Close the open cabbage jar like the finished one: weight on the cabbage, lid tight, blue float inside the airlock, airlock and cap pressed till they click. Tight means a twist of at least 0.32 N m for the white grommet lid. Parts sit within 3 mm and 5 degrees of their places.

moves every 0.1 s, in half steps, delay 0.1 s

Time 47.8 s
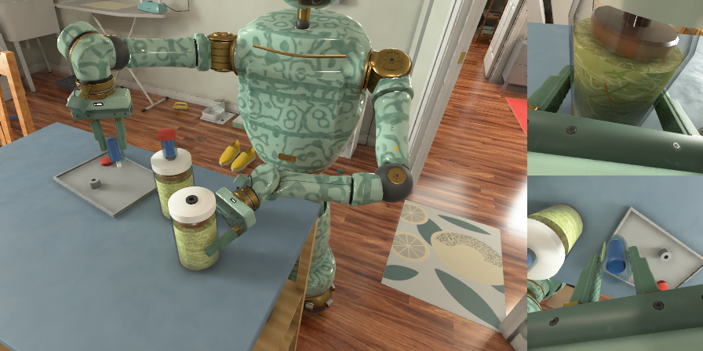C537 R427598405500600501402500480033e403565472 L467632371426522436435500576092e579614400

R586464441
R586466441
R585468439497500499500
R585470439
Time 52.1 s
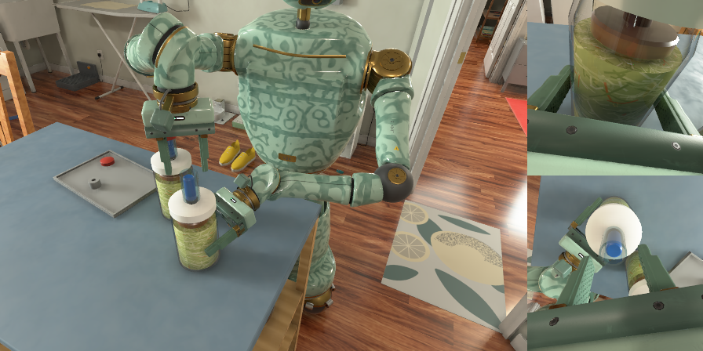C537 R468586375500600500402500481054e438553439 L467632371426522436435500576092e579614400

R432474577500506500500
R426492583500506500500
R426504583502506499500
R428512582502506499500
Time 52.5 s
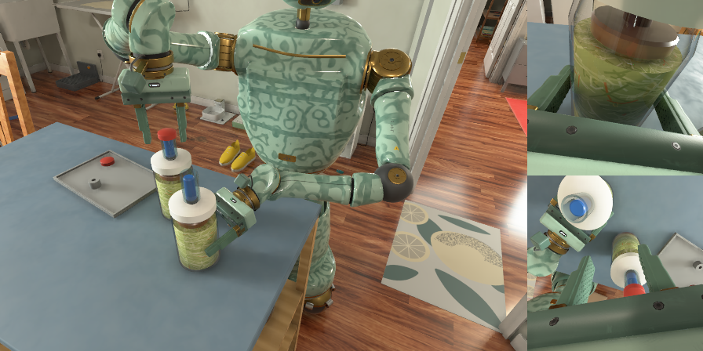C537 R454582390500600499401500484054e420553452 L467632371426522436435500576092e579614400

R428518582502506499500
R428524582502506499500
R428528582
R430530582501504502500
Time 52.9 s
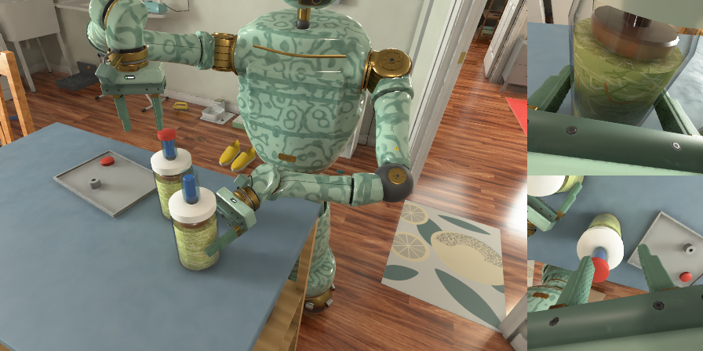C537 R436587408501600500401501489054e406558470 L467632371426522436435500576092e579614400

R429532580501506502500
R429536580502506499500
R431540579502506499500
R433542578500506500500
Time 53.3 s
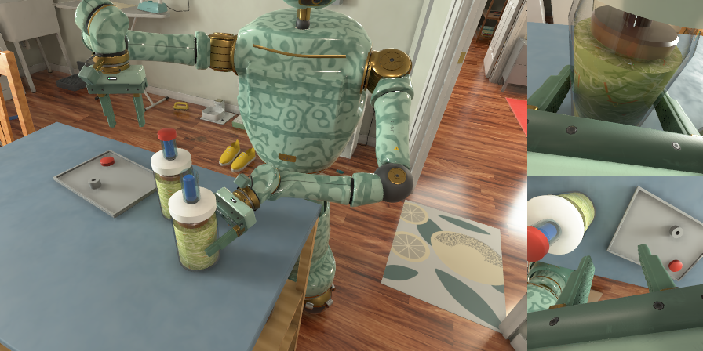C537 R421595425501600500400501493054e397564489 L467632371426522436435500576092e579614400

R432544577501506502500
R434546574501506502500
R437550573502506499500
R437552573502506499500
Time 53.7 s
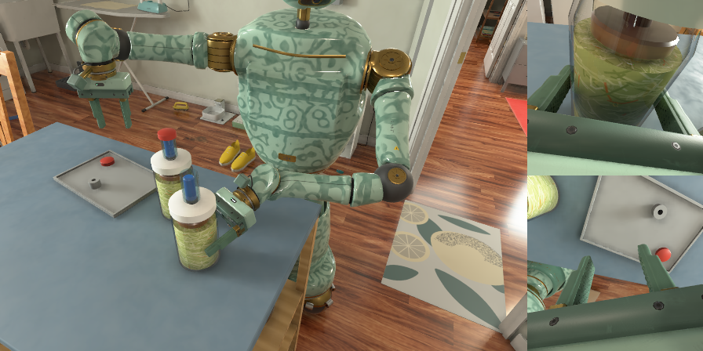C537 R407605440501600500400501497054e395570510 L467632371426522436435500576092e579614400

R438556568501504502500
R442560567501504502500
R445566564501506502500
R446574561500506500500
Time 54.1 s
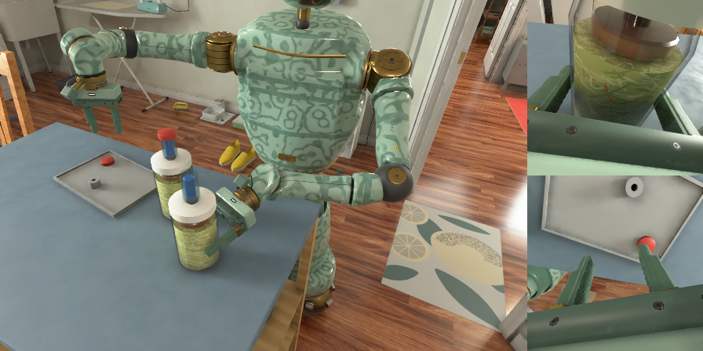C537 R395616452500600500400500500054e397572526 L467632371426522436435500576092e579614400

R452580553500506500500
R462586544501506502500
R472580532
R487564519498502501500
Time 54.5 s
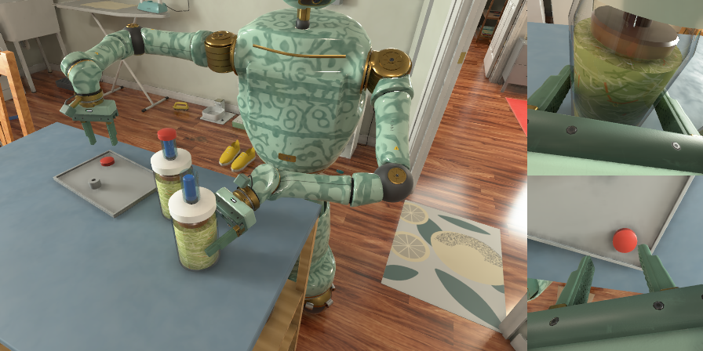C537 R385636463500600501400500505054e400572533 L467632371426522436435500576092e579614400

R496540508498502501500
R499516504
hold
hold
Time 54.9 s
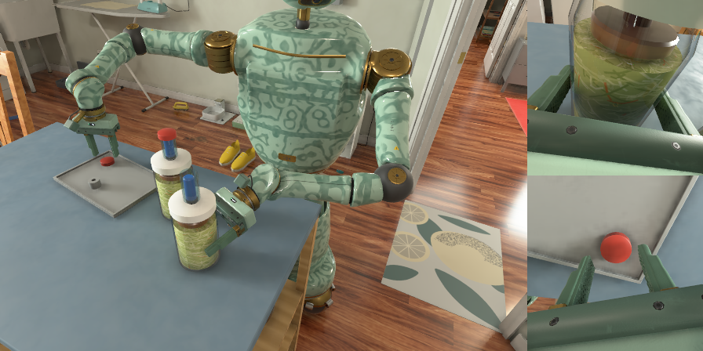C537 R384642464500600500400500506054e400572534 L467632371426522436435500576092e579614400

hold
R499514498
R499528498
R500528500
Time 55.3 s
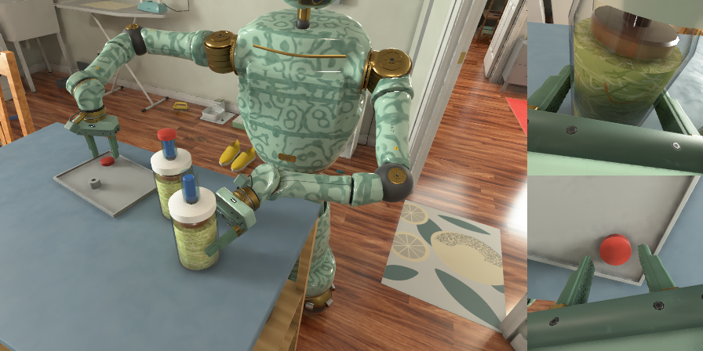C537 R384646463500600500400500506054e399572533 L467632371426522436435500576092e579614400

R500520500
hold
R503502501
hold
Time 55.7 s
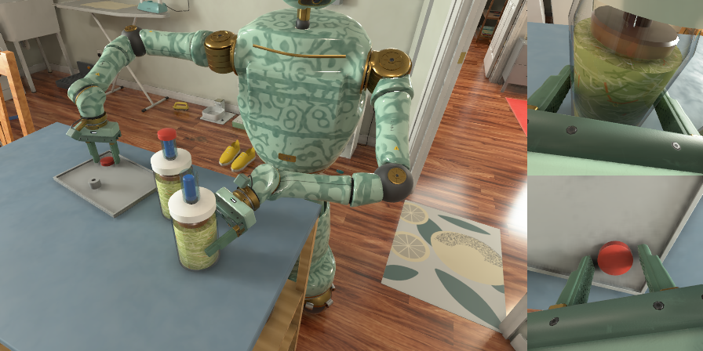C537 R384648463500600500400500506054e399573532 L467632371426522436435500576092e579614400

R501498502500500500460
R501498502500500500460
R501498502500500500460
R501498502500500500490
R501498502500500500490
R503498501500500500490
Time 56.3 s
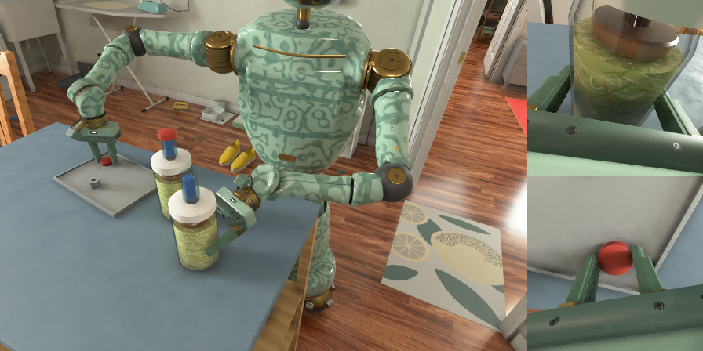C537 R384648463501600500400501506039e399573532 L467632371426522436435500576092e579614400

hold
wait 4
R501480502
R501458502
R504440499
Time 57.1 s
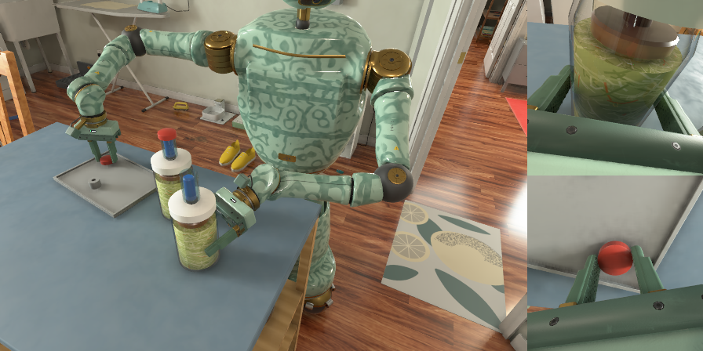C537 R384642463500600500400500506039e399572533 L467632371426522436435500576092e579614400

R510430493
R523420480
R535412466
R546414454
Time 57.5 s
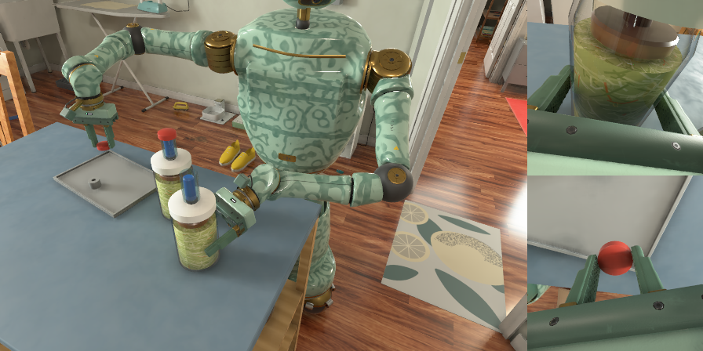C537 R389625457500600500400500505039e399571531 L467632371426522436435500576092e579614400

R554420447
R559428441
R561432436e484494423
R565438433e488484418
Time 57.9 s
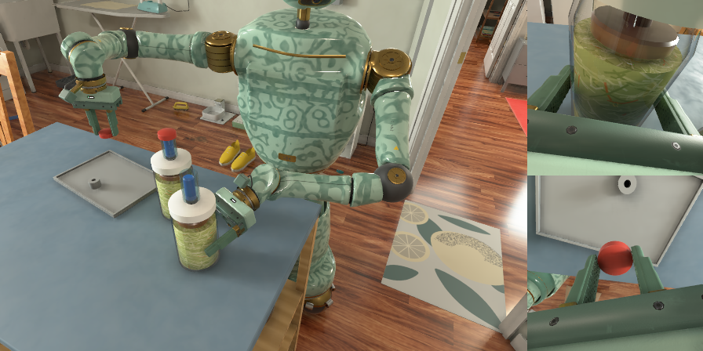C537 R402610445500600500400500505039e396572518 L467632371426522436435500576092e579614401

R565440433e494480416
R566444432e498486410
R568448432e505482410
R570452429
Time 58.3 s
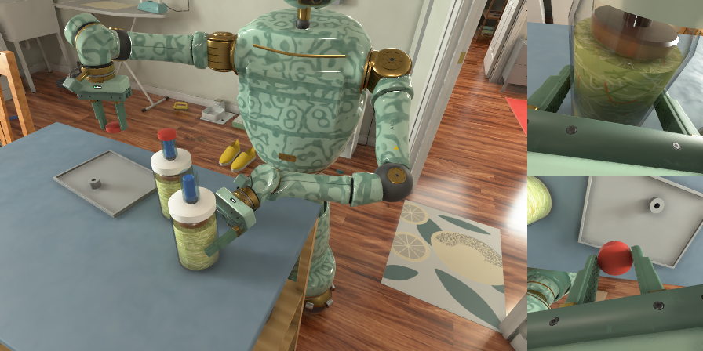C537 R414600432500600501400500505039e396567498 L467632371426522436435500576092e579614400

R568452430
R570456429497500499500
R570458429
R573460426
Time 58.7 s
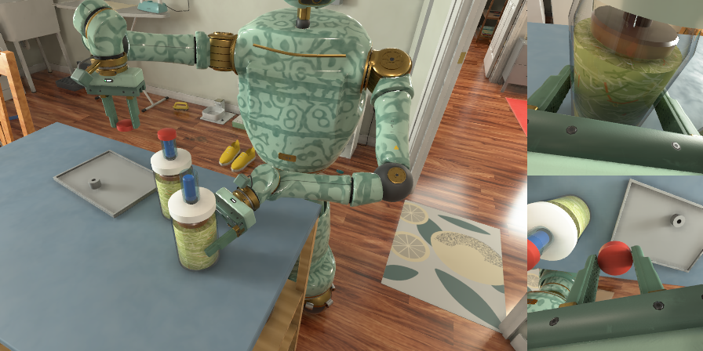C537 R431590414500600500400500506039e401562479 L467632371426522436435500576092e579614401

R573462426
R573468426
R573470426
R572474424
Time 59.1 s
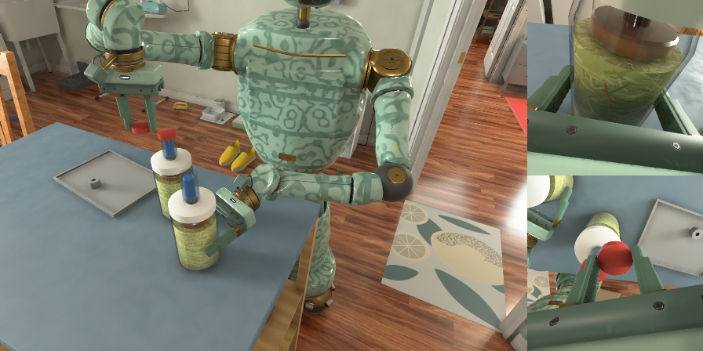C537 R446583398500600501400500506039e413555460 L467632371426522436435500576092e579614401

R574478424
R574484424
R574492424
R570510425
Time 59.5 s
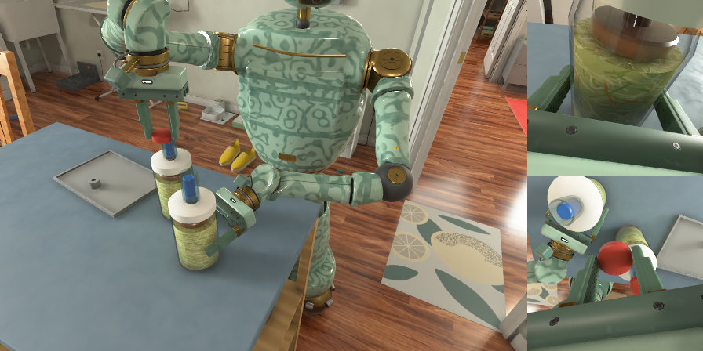C537 R462581382500600501400500506039e430551445 L467632371426522436435500576092e579614401

R564526431
R544538454
R522540478498500501500
R506526492
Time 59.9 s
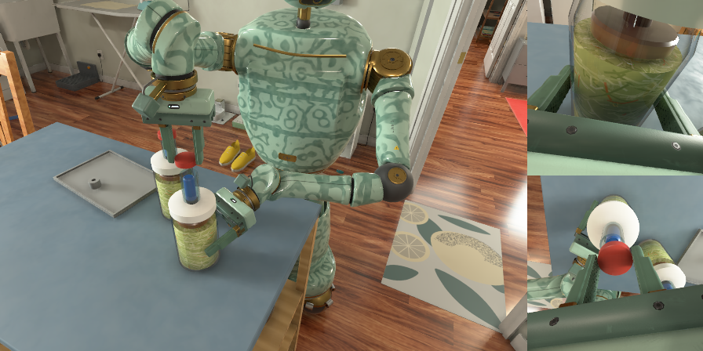C537 R470588373500600500400500506039e442554437 L467632371426522436435500576092e579614401

hold
hold
hold
R498506507485500500500
R499512509472500503500
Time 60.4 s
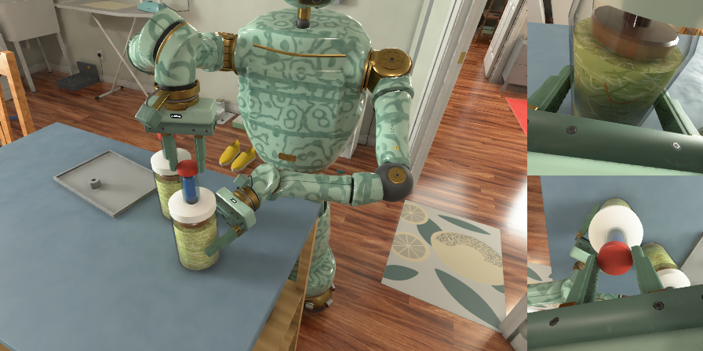C537 R470590373500600496400500506039e440557438 L467632371426522436435500576092e579614401

R499510509477500501500
R501504504
R501504497
R500504494
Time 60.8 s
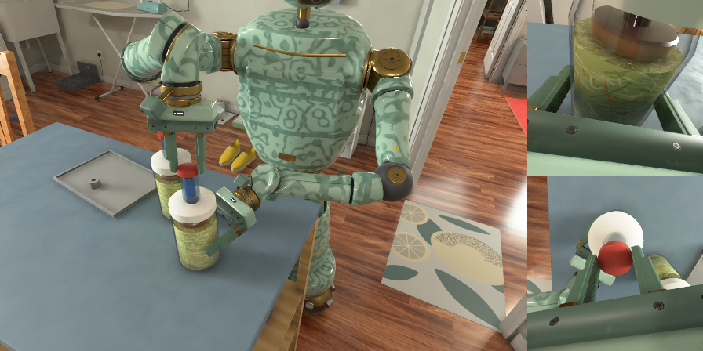C537 R470591374500599486400501506039e434561440 L467632371426522436435500576092e579614401

R498506494506500500500
R499508496513500500500
R501508502519502500500
R502502506519500500500
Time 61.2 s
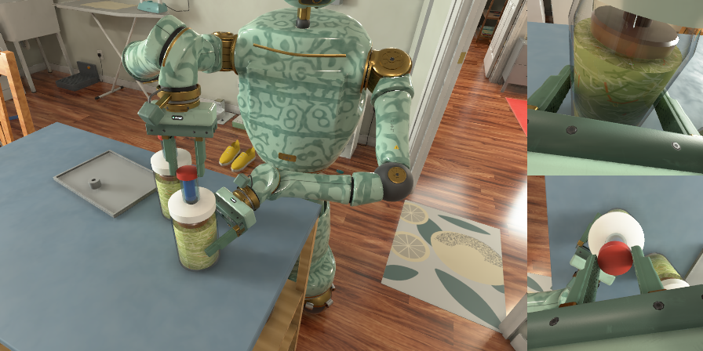C537 R470592373500600493400501506039e438559438 L467632371426522436435500576092e579614401

hold
R501498504504500499500
hold
hold
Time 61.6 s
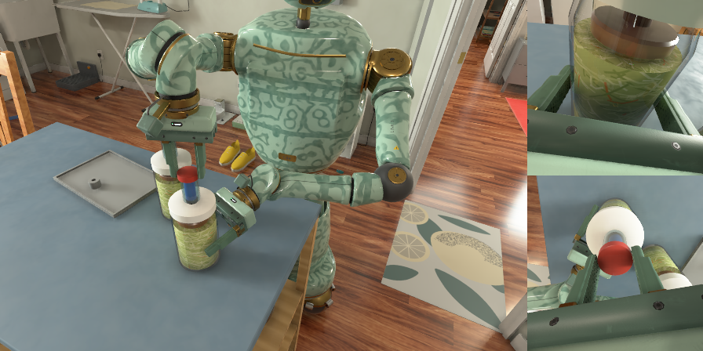C537 R470593373501600500400501506039e441558437 L467632371426522436435500576092e579614401

R501506504
R501516504
R499524503
R499532503
